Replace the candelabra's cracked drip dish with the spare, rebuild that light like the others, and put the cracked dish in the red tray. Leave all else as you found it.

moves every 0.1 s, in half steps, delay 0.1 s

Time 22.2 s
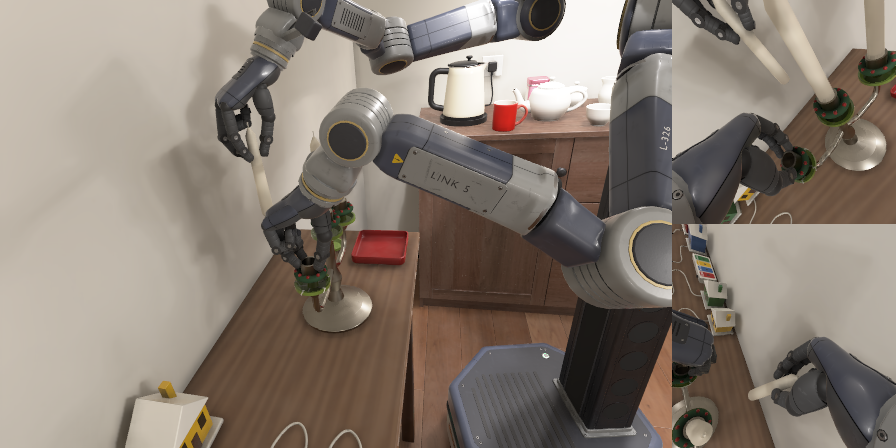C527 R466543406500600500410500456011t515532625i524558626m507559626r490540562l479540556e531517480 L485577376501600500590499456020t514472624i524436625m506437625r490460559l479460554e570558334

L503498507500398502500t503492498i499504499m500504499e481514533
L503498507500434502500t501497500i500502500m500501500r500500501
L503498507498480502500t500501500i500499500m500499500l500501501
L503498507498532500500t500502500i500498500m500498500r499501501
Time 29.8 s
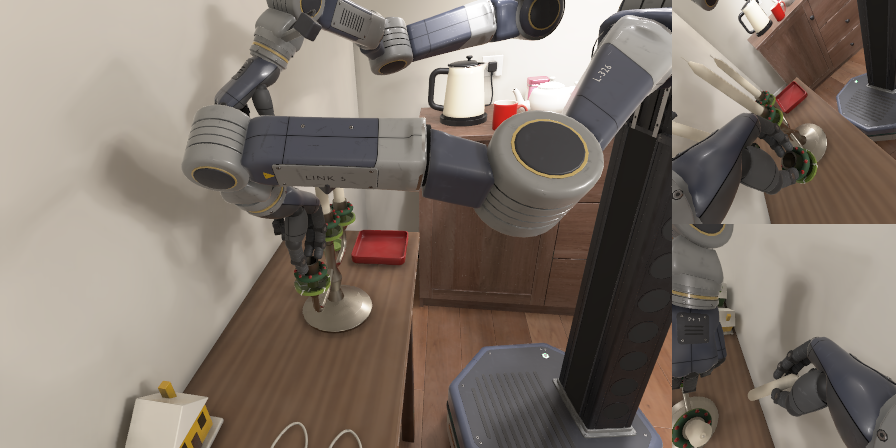C527 R466543406500600500410500456011t515532625i524558625m506558626r490541561l479540555e531517480 L485576376501600501465501406023t516474625i524435625m507436626r490460566l479461560e546535339

L504500499498414502500t500485496i499503499m499503498r500500497l501500497e563548452
L506500501500396500500t501485496i499505499m499504498
L505498503500392500500t503487497m500505498r500500497l501500497
L503498505500390500500t504488497i499506498r500500497l501500497e570548478
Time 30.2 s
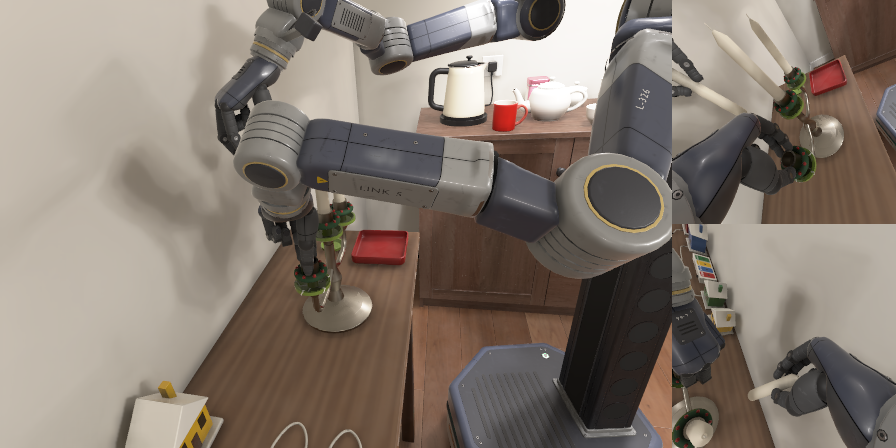C527 R466543406500600500410500456011t515532625i524558625m506558626r490541561l479540555e531517480 L485577376500600500526500403020t513471624i523434625m506436625r490460564l479461557e557544332

L503498505500390500500t505488497r500500497
L503498507500392502500r500500497l500500498
L503498507500396502500r500500497l500500498
L503498507500394502500
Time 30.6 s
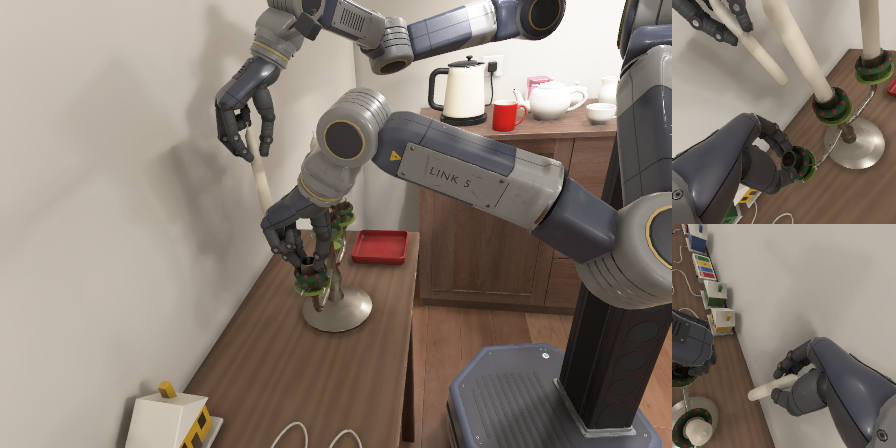C527 R466543406500600500410500456011t515532625i524558625m506558626r490541561l479540555e531517480 L485577376501600499588499453020t514471625i523435625m507437625r491460560l479461554e570553329

L503498507500394502500m499505498r500499498l500499498e477518532
L503496507500428502500
L501496506500472502500
L501498506500494502500t505487497r499499499l500499499
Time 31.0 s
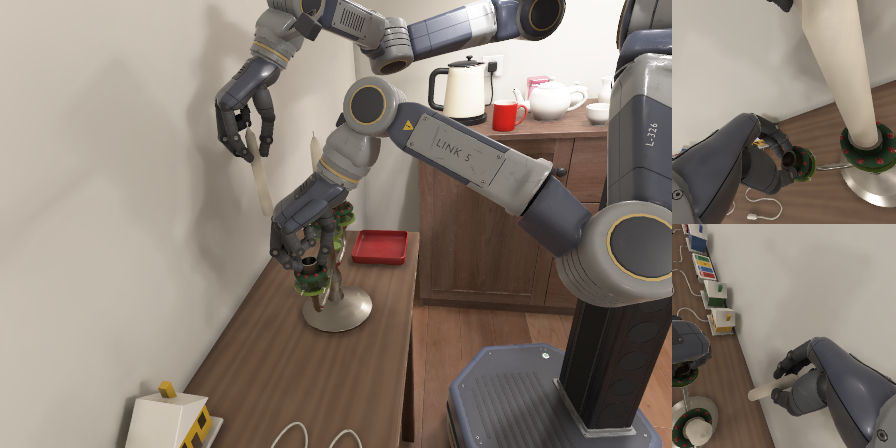C527 R466543406500600500410500456011t515532625i524558625m506558626r490541561l479540555e531517480 L485577376501600500599499512020t514471625i523435625m506437625r491460558l479460552e568557334

hold
Lt504489497i500504499m500504499
Lt501495499i500502499m500502499
Lt500501500i500499500m500499500r501501501l500501501
L501498506500528500500t500502500i500498500m500498500
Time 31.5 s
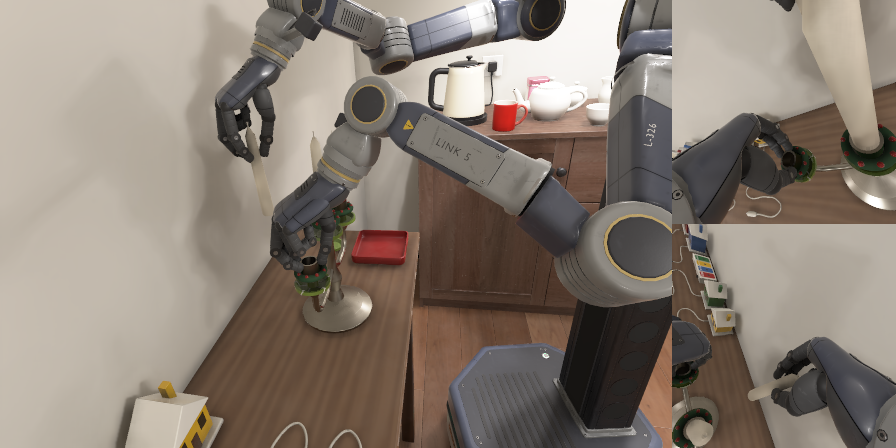C527 R466543406500600500410500456011t515532625i524558625m506558626r490541561l479540555e531517480 L485577376500600500599500514021t514472625i524435625m506437625r490459557l479459551e568557335

L501498504500566500500t500503500i500497500m500497500
L502498500500586500500m500498500e519480467
L502498500502592502500i499500500
L502498500502592502500i500501500m500499500
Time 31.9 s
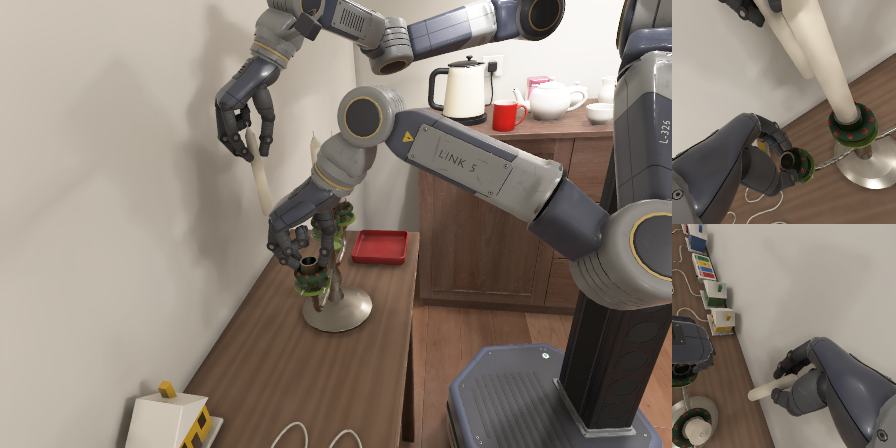C527 R466543406500600500410500456011t515532625i524558625m506558626r490541561l479540555e531517480 L485577376501600500596499473027t513475625i524432625m506433625r491460558l478460552e571555330

L502496500500590500500t501501500m500499500r500500502l501500502
L502496502500592500500i501500500m500499500r499500503l501501502
L502498502500592500500t501500500i500499501r499501503l500501505
L503498503502592500500m501499500
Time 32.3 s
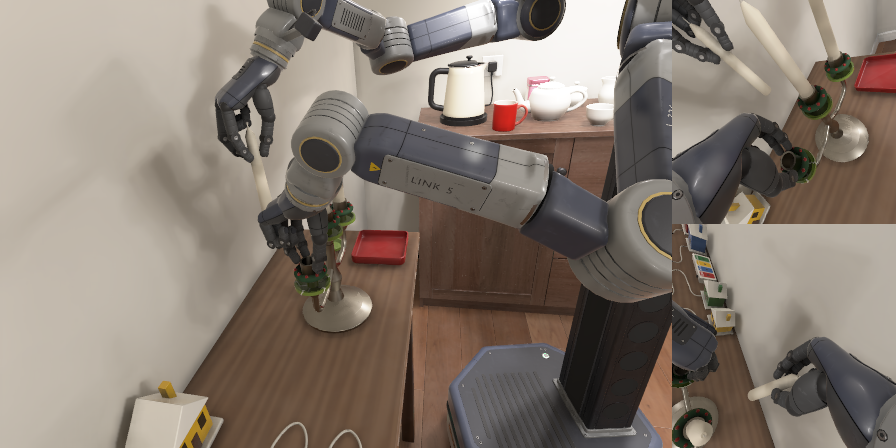C527 R466543406500600500410500456011t515532625i524558625m506558626r490541561l479540555e531517480 L485576376500600500556499417028t514476625i524433625m506432625r491460560l479461554e566549328

R503498503 L503498503502592500500t501496499i500501500m501502500r500500505l500500505e433450529
L503498503500590502500t501493500i500506500m500505500r500499505
L502498502500588502500m500505500
L501498504500558500500t500499500i500502500m500502500
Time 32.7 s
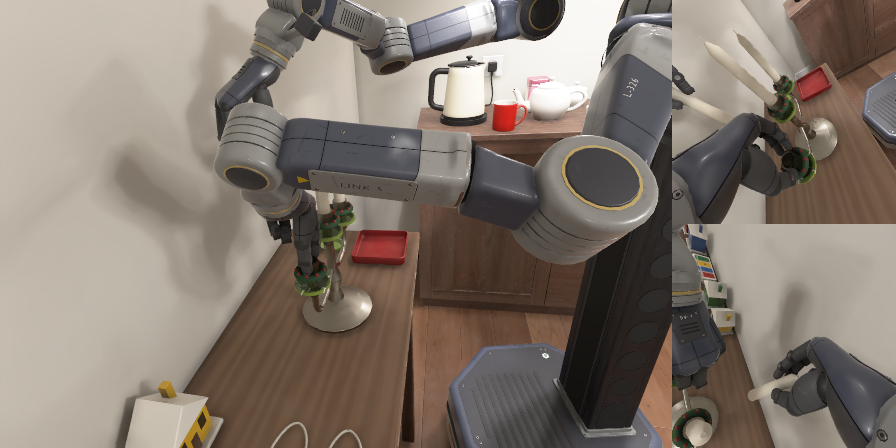C527 R466543406500600500410500456011t515532625i524558625m506558626r490541561l479540555e531517480 L485576376500600500490500400024t515473624i524434625m506434625r490460565l478461559e552539334

L502498502500518500500t499495498i500501499m500501499r500500499l500500499
L504500501498466502500t499490497i499502499m500502499r500500497l501500498
L504500501498418502500t499489497i499503499m500503499l501500497e561542452
L504498501500396500500t500492498m500502499r500500497
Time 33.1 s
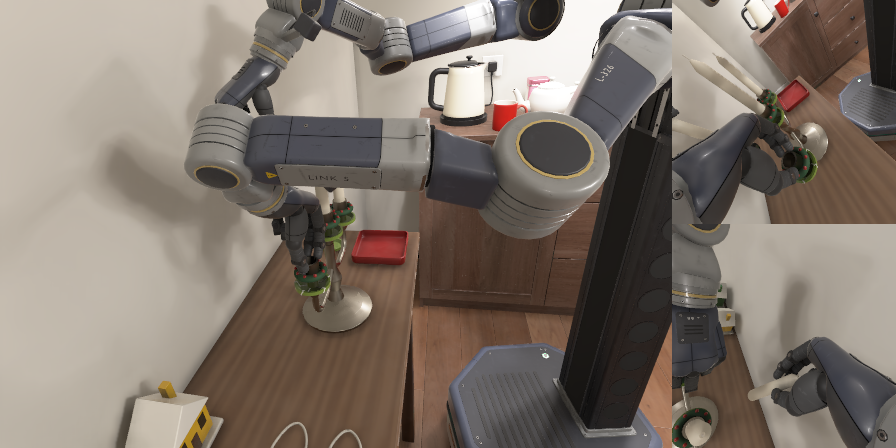C527 R466543406500600500410500456011t515532625i524558625m506558626r490541561l479540555e531517480 L485577376500600500476500403022t515473624i524435625m506436625r490460565l479461559e548537337

L503500503500392500500r500500497l501500497
L503500505500394500500t502492498m500504498r500500497e569546474
L501498504500396500500t503490498i500504499r500500497l501499498
L501498504500396500500r500500497l500500498
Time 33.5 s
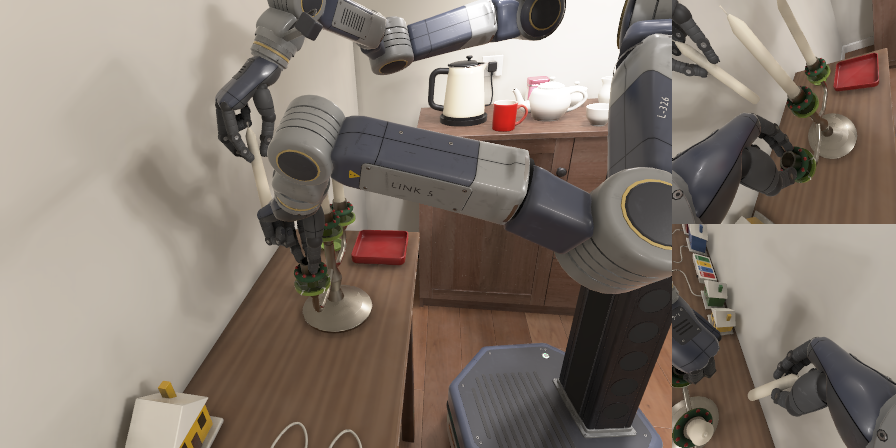C527 R466543406500600500410500456011t515532625i524558625m506558626r490541561l479540555e531517480 L485577376500600500553500415021t514472624i523436625m506436625r490460561l479461555e565548328

L503498503500396502500l500500498
L503498505500398502500t503489497r500499498l500500498
L501500504498398500500l500499498
L501498504498418500500t502495499i499502499m500502499l500499500
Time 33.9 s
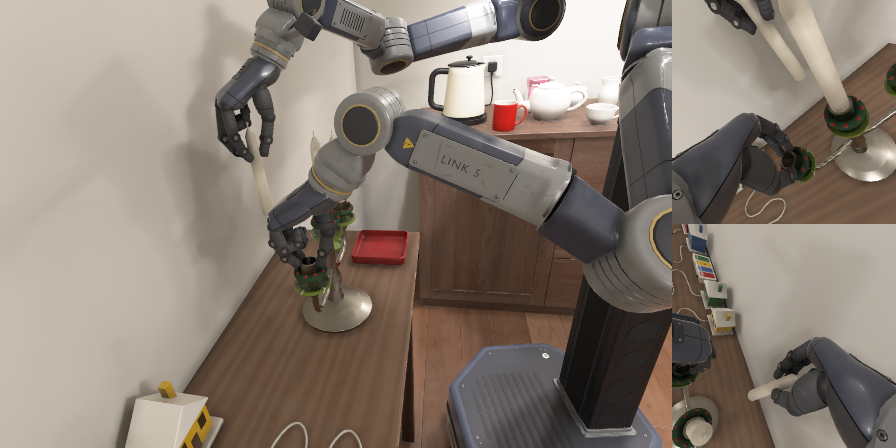C527 R466543406500600500410500456011t515532625i524558625m506558626r490541561l479540555e531517480 L485576376500600501597500477021t514472624i524436625m507435624r491460558l479461553e571554329

L501498504498458502500t500500501i500501500m500501500r500501501l500500501e478498516
L501498504498508500500t500502500i500498500m500499500
L503498503498556498500t501502500i500497500m500497500
L502500500500584500500i500497500
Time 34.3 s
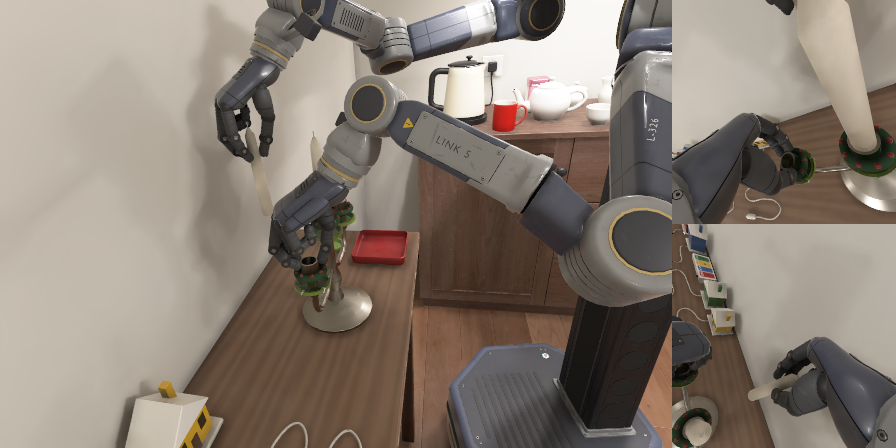C527 R466543406500600500410500456011t515532625i524558625m506558626r490541561l479540555e531517480 L485576376500600500600500509023t513474625i524436625m507435625r491460559l479460553e568555332

L502500498500590500500t500501500i500498500
L502498498500592500500
L502498500500592500500t500501500i500499500r500500502l500500502
L502498502500590500500m500499500r500500503l501501503e462464498
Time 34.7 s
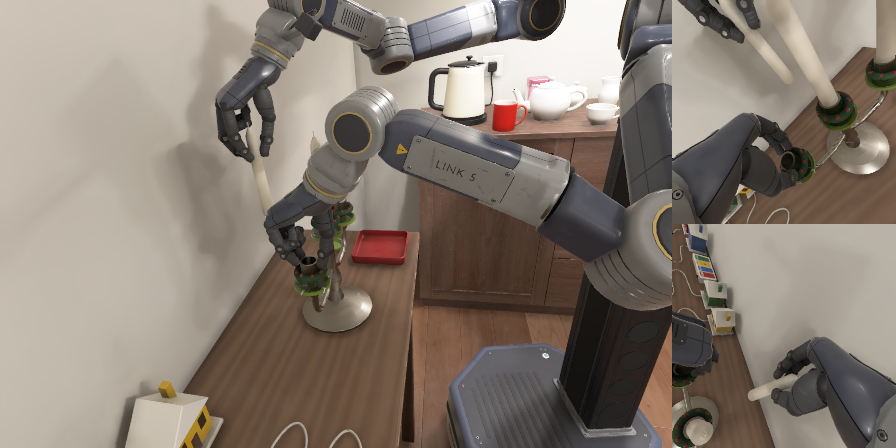C527 R466543406500600500410500456011t515532625i524558625m506558626r490541561l479540555e531517480 L485576376500600500584500446027t514475625i524432625m507432625r491460559l479460553e571551327

L502498502500592500500t501500500l501502503
L502498502502592502500i500499500m500499501r500500502l501501502
L503498503502592502500r500500502l500500502
L503498503500592500500t500494500i500504500m500504500r499499504l500499503
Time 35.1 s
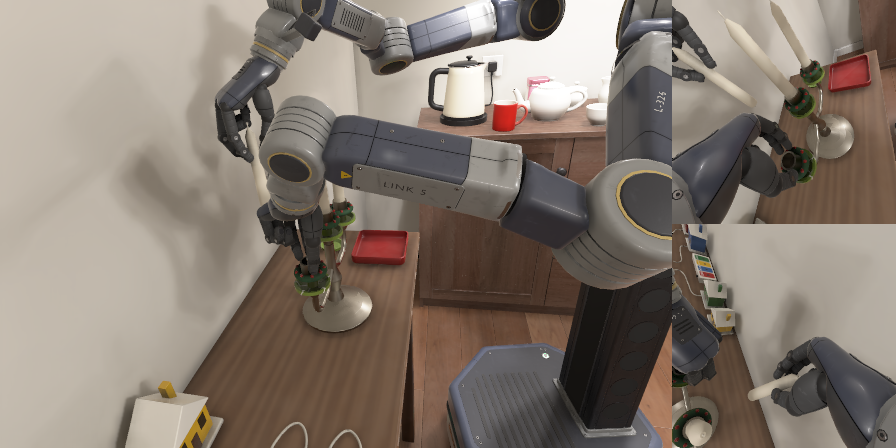C527 R466543406500600500410500456011t515532625i524558625m506558626r490541561l479540555e531517480 L485577376500600500530500404029t515475625i524432625m507431625r491461562l479462556e561544329

L502498502498592500500m500505500e424442551
L502498502500568500500t500499500i500504500m500505500
L502498502500530500500t500498499i500499500m499500500r500500501
L503500503498482502500t500493498i500501500m500501499r500500499
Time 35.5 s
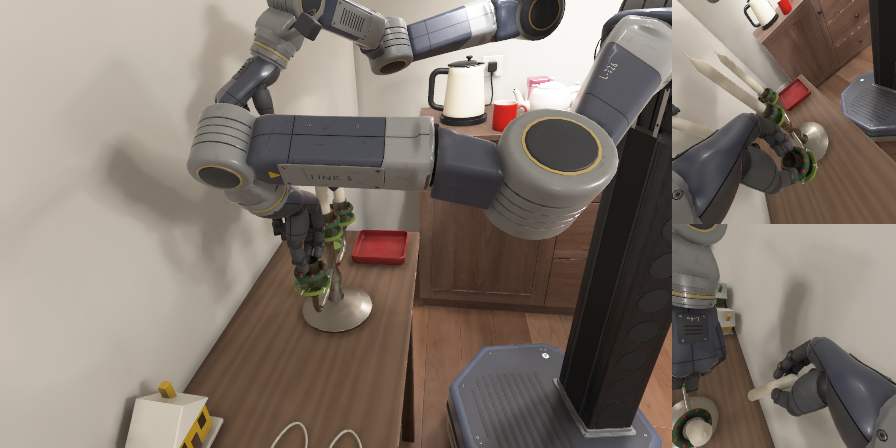C527 R466543406500600500410500456011t515532625i524558625m506558626r490541561l479540555e531517480 L485576376500600501468501405023t515473625i524435625m507435626r490460566l479461559e546534338

L504500501498432502500t500488497i499503499m500503498r500500497l500500498
L504498501500400500500t501486497i499505499m500504499l501500497e577550447
L503498503500392500500m500504499r500500497
L503498503500392500500r500500497l501499497
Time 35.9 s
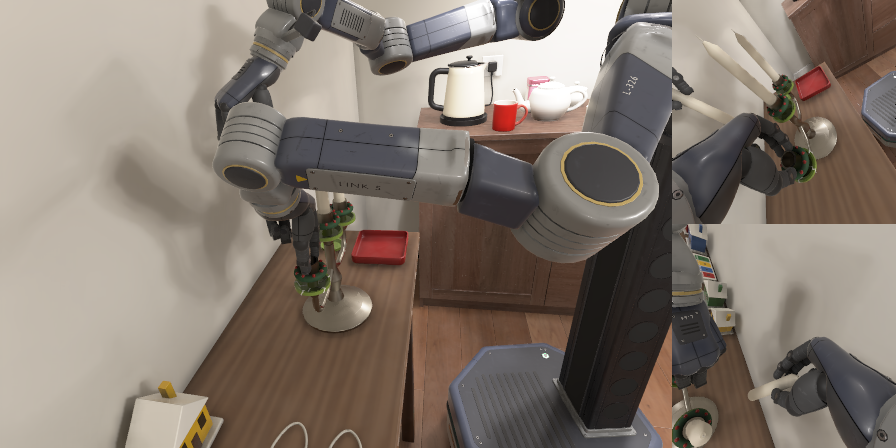C527 R466543406500600500410500456011t515532625i524558625m506558626r490541561l479540555e531517480 L485577376500600500508500400021t513471624i524435625m506436625r490460563l479461558e556540331

L503498505500394502500i499506498
L503498507500396502500t504489497r500500497l500500498e549548502
L503498505502396502500l500500498
L503498505502394502500i499505499r500499497l500500498
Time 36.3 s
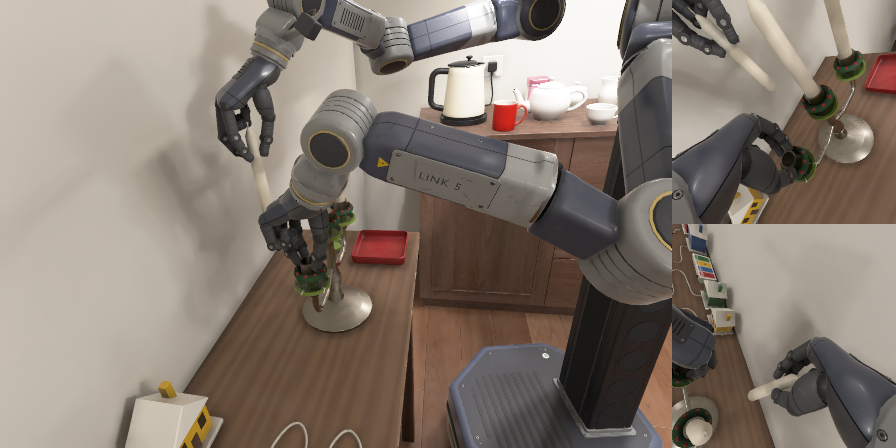C527 R466543406500600500410500456011t515532625i524558625m506558626r490541561l479540555e531517480 L485577376501600499577499436021t513471624i524435625m507436625r490460560l479460555e570551327

L503498507500394500500
L501496506500408500500r500499498l500499498
L501496506500450502500
L501498506500484502500
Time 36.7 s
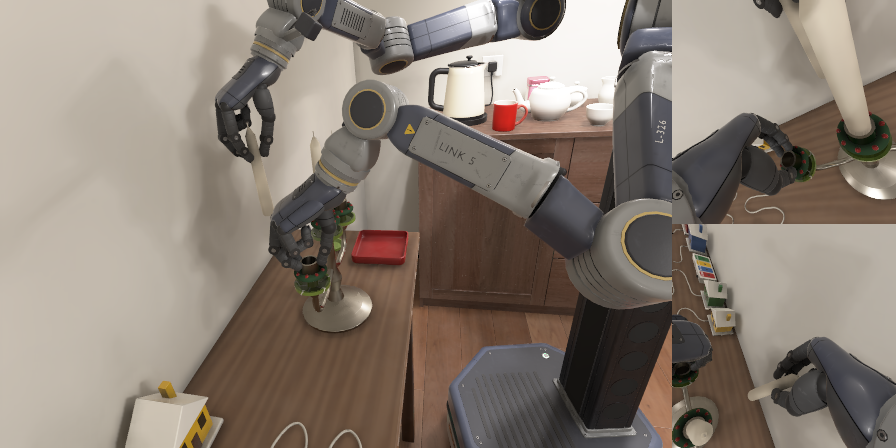C527 R466543406500600500410500456011t515532625i524558625m506558626r490541561l479540555e531517480 L485576376501600501600499507021t514471624i523435625m507436625r490459557l479460552e569556333

Lt504488497r500499499l500499499
hold
Lt503493499i500503499m500503499
Lt500499500i500501500m500501500r500501501l500501500
L501496504498512500500t500501500i500499500m500499500l500501501
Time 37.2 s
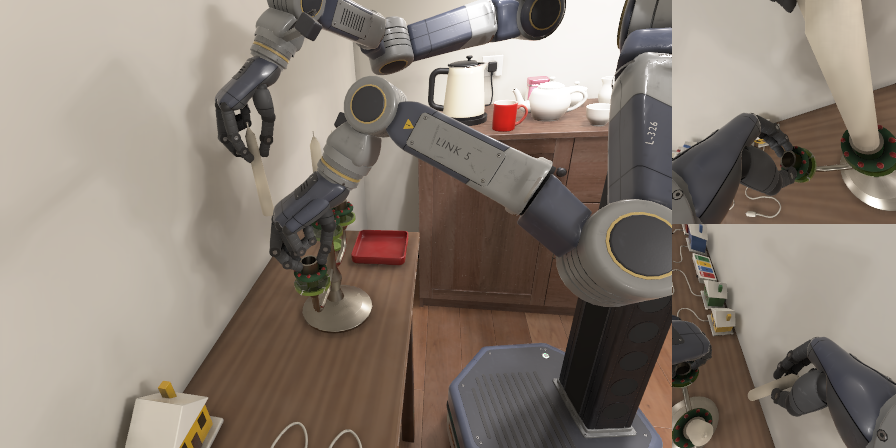C527 R466543406500600500410500456011t515532625i524558625m506558626r490541561l479540555e531517480 L485577376500600500599500514021t514471624i524435625m507436625r490458556l478459551e568557334

L501498504498548500500t500502500i500497500m500497500
L503498505500580500500t501503500i500496500m500497500
L504498501502590500500i500498500
L502498498502590502500m500499500e499472475
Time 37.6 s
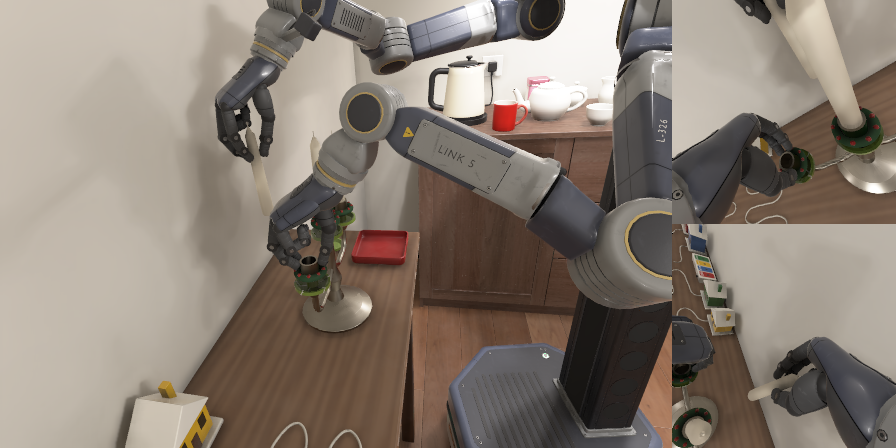C527 R466543406500600500410500456011t515532625i524558625m506558626r490541561l479540555e531517480 L485576377501600500598499480027t513474625i524432625m506433625r490459557l478460552e570555331

L500498500500590502500m500499500r500500503l501500502
L500498500500590500500t501500500m500499500r500501504l501501505
L502498502502592500500r499499505
L503498505502592500500i500499500r500500505
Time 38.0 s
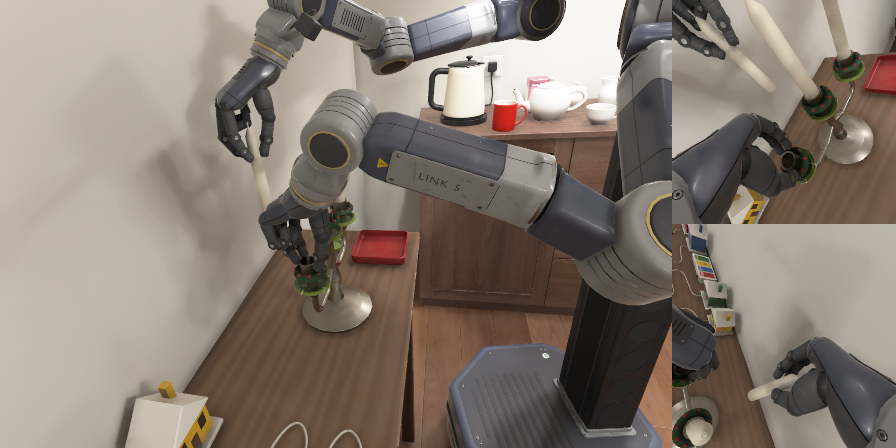C527 R466543406500600500410500456011t515532625i524558625m506558626r490541561l479540555e531517480 L485576376500600500564499423029t514476625i524432625m506432625r490460560l478460554e567549328

L503498503500592500500r500500504l500500502
L502496502500592502500t500494500i500505500m500505500r500501503l500500503
L502498502500592502500i500505500e425442545
L503498503500576500500t500497500i500505500m500505500
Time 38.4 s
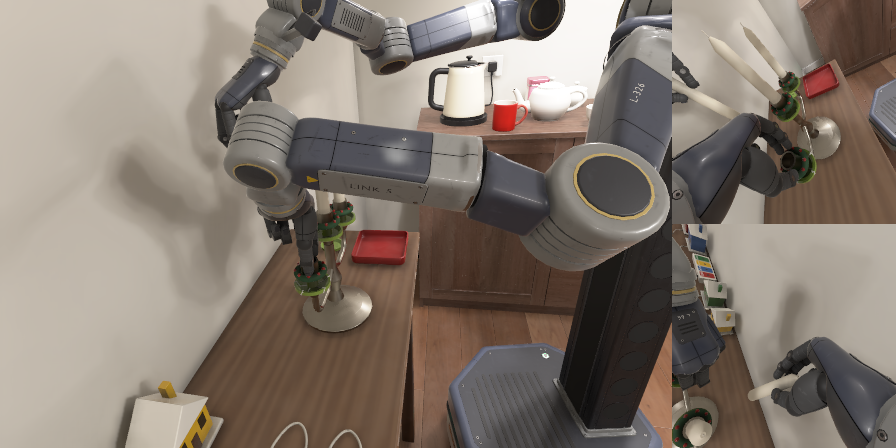C527 R466543406500600500410500456011t515532625i524558625m506558626r490541561l479540555e531517480 L485576376500600500499500400027t515474625i524432625m506433625r490460565l478461558e554540333

L503498503500538500500t500496499i500501500m500500499
L503498503500492502500t500492498i499502499m500502499r500499499l501500499
L504500501498440502500t500487496i499504498m500503498r500500497l501500497
L504500501498406500500t500487496m500504498e570550451
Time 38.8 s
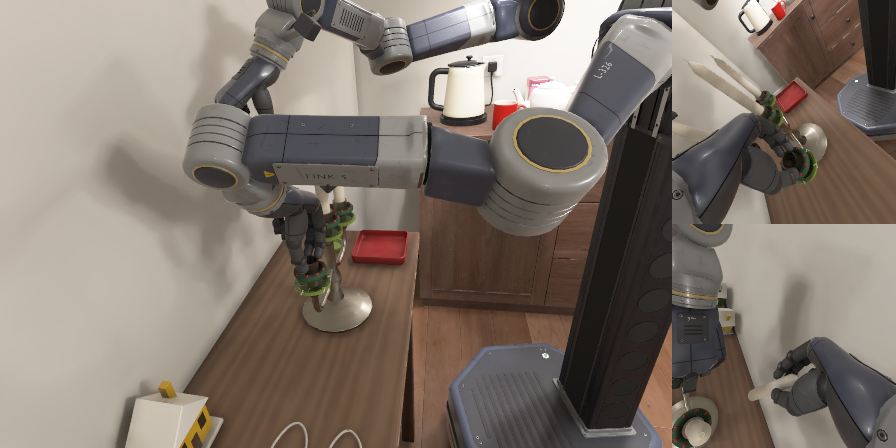C527 R466543406500600500410500456011t515532625i524558625m506558626r490541561l479540555e531517480 L485576376500600500470500405023t516473625i524435625m506436625r490460565l479461559e547535337

L503498503500394500500t501487497i500505499m500505499r500500497l501500497
L503498503500392500500t502488497m499506498r500500497
L501498504500394500500t503488497i499505499r500500497l500500498e564538479
L501498504500396500500r500500497l500500498
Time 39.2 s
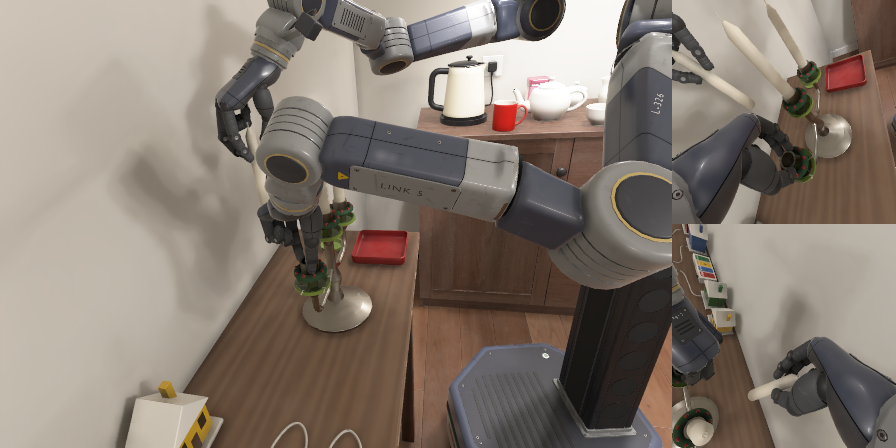C527 R466543406500600500410500456011t515532625i524558625m506558626r490541561l479540555e531517480 L485576376500600500544499410021t513471624i524436625m506436625r490460562l479460556e563547328

L503498505500400502500
L503498503500402502500t503488497r500499497l500499498
L502498502500400500500
L501498504498402500500t503490498i500504499m500504499
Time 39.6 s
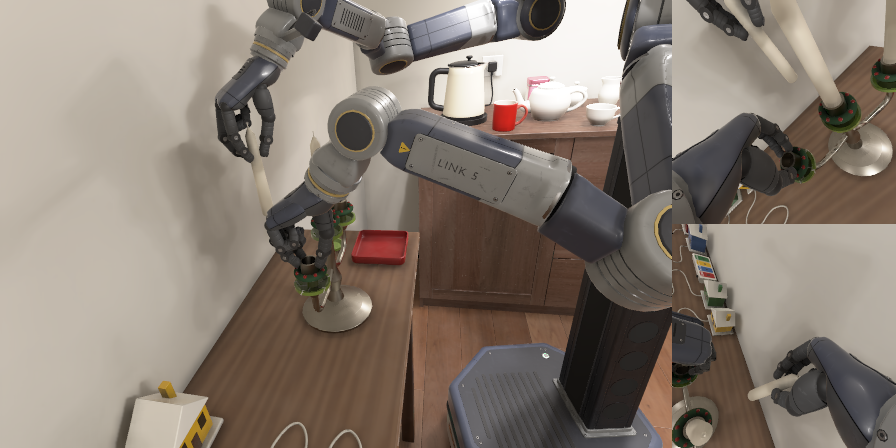C527 R466543406500600500410500456011t515532625i524558625m506558626r490541561l479540555e531517480 L485576376500600500594500466020t514472624i523436625m506436625r490460559l479460553e571553328

L501498504498434502500t501496500i500501500m500502500r500500501l500501500e471502522
Lt500501500i500499500m500499500l500501501
L502498502498528500500t500502500i500498500m500498500r500501501
L503500503498570498500t501502500i500496500m500497500
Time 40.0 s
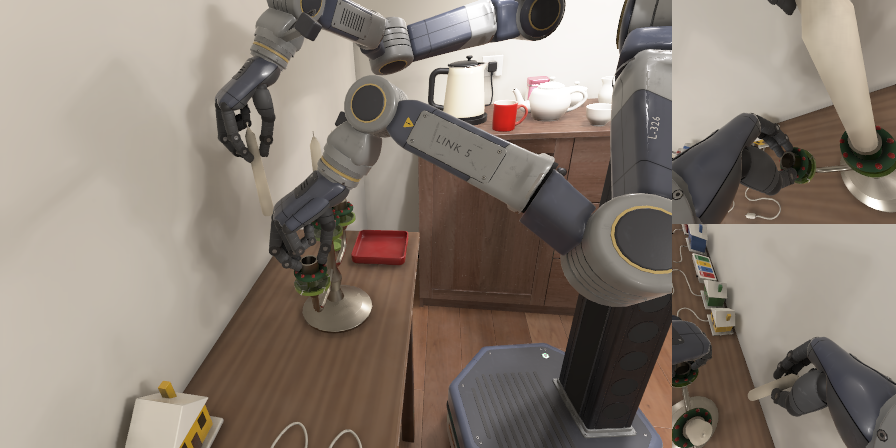C527 R466543406500600500410500456011t515532625i524558625m506558626r490541561l479540555e531517480 L485576376499600500599501513022t513473625i524435625m506435625r490460558l478460553e568555332

L502498498498588500500i500497500
L502498498500592500500
L502498500500590500500m500499500r500500503l501500502
L500498500500590500500l500500502
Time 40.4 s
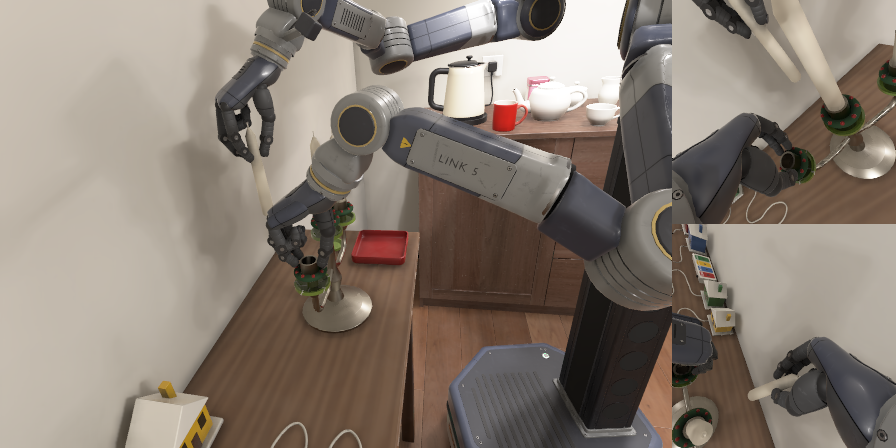C527 R466543406500600500410500456011t515532625i524558625m506558626r490541561l479540555e531517480 L485576376500600500589500454027t514475625i524432625m506432625r490460559l478460553e571551327

L502498502500592500500t501501500i500499500l500499504
L503498503502592500500r500500502l500500503e446462513
L503498503502592500500m501499500r500500502
L502498502500592500500t500495500i500503500m501503500r500499504l501501503
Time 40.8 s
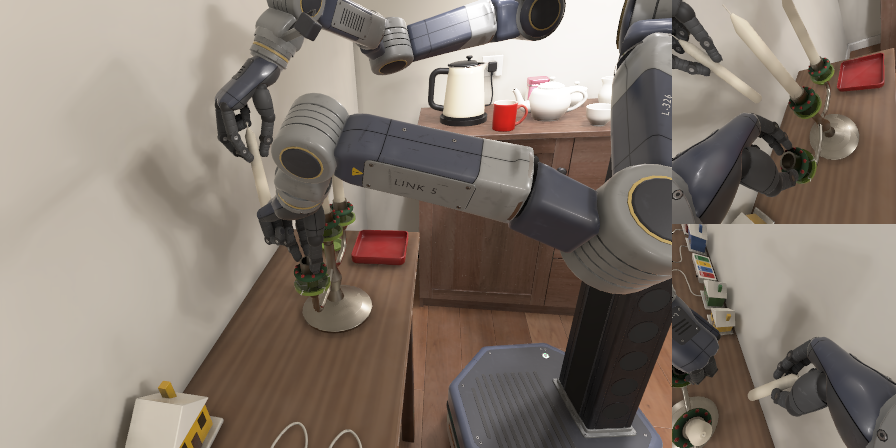C527 R466543406500600500410500456011t515532625i524558625m506558626r490541561l479540555e531517480 L485576376500600500540500408029t515475625i524431625m506432625r491460562l478460557e563545328

L502498502500592502500t500493500i500504500m500505500
L503498503500586502500i500504500m500505500
L503498503500554500500t500499499i500504500m500504500
L503498503500514500500t500494498i500501500m500501499l500500499e483484511
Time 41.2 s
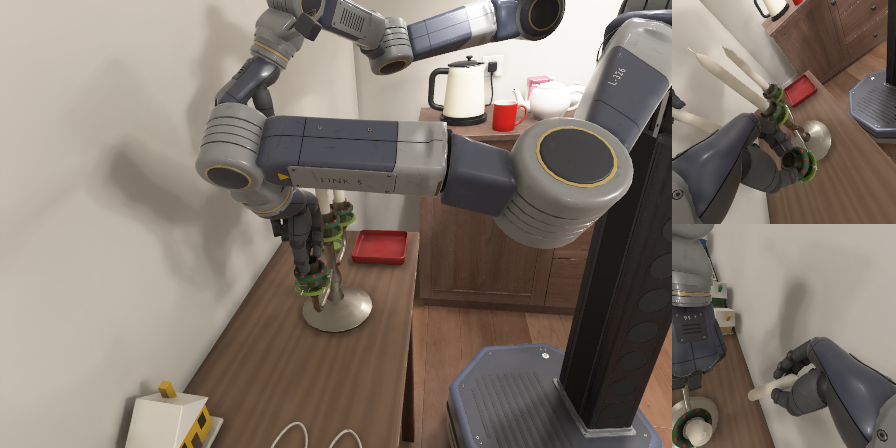C527 R466543406500600500410500456011t515532625i524558625m506558626r490541561l479540555e531517480 L485576376500600500473500404023t515473625i524435625m506435626r491460566l479461560e548535337

L503500503498460500500t500488497i499502499m500502498r499500498l500500498
L504500501498414502500r499500497l500500497
L504498501500396502500m500503499e578552449
L503498503500392500500t502488497i500503499r500500497l501499497
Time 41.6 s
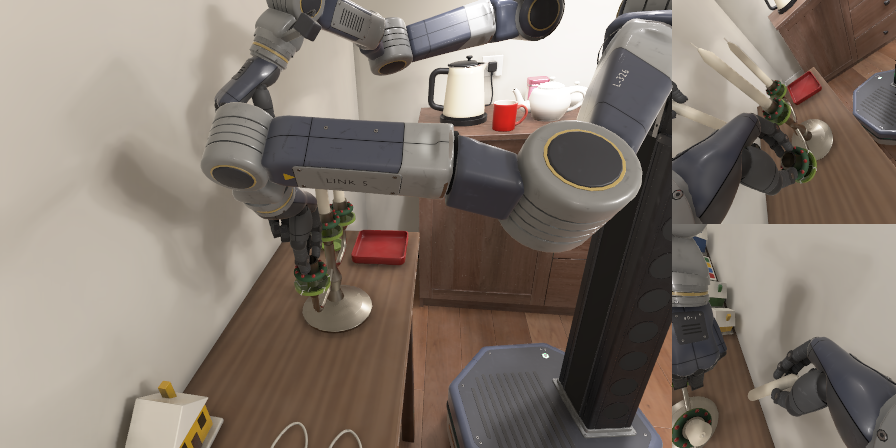C527 R466543406500600500410500456011t515532625i524558625m506558626r490541561l479540555e531517480 L485576376500600500496500400021t514472625i523435625m506436625r490460564l479461558e553539332

L503498505500392500500t502488497i500505499m500505499r500500497
L503498505500396502500t503488497m500506498l501499498
L503498505500396502500i499505499r500499497l500500498e539548508
L503498505500396500500l500500498
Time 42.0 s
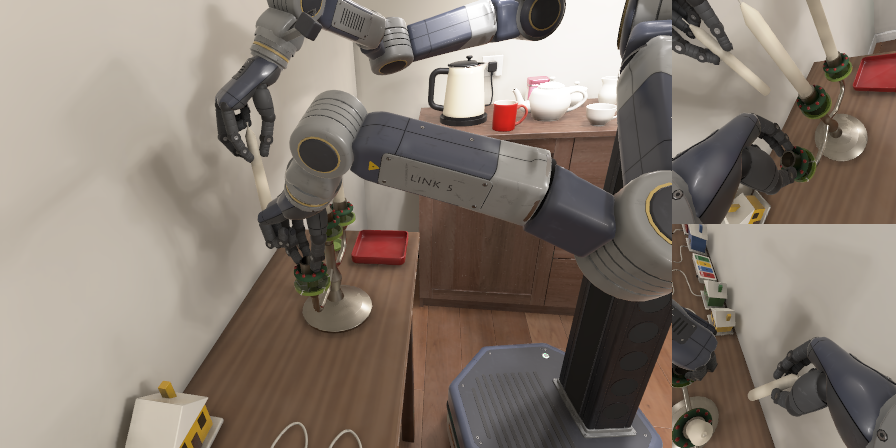C527 R466543406500600500410500456011t515532625i524558625m506558626r490541561l479540555e531517480 L485576376500600499569499428021t514471624i524435625m507435625r490460561l479460555e568548326

L501498504500394500500r500499497l500500498
L501498504500394502500
L501498504499424504500t504487497r500499498l500499498
L501498504500468502500
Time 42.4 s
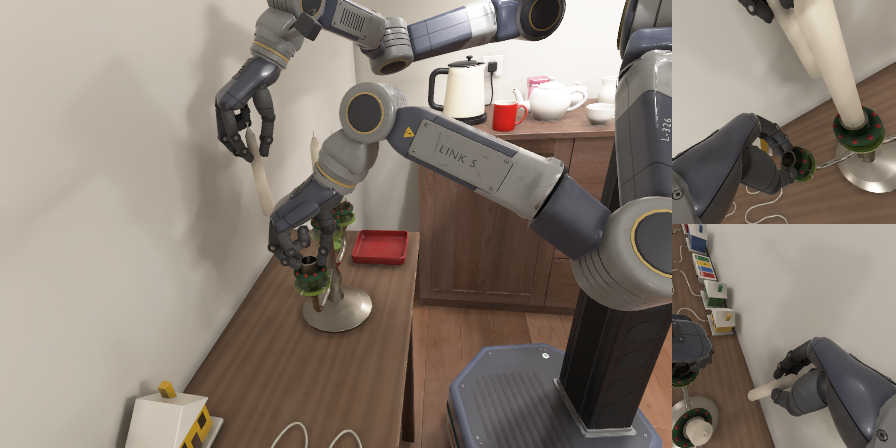C527 R466543406500600500410500456011t515532625i524558625m506558626r490541561l479540555e531517480 L485576376501600501600499499021t514471625i524435625m507436625r490459558l479460553e569555332

hold
hold
L501498504498498500500t503492498i499503499m500504499
L501498504498502500500t500498500i500501500m500501500
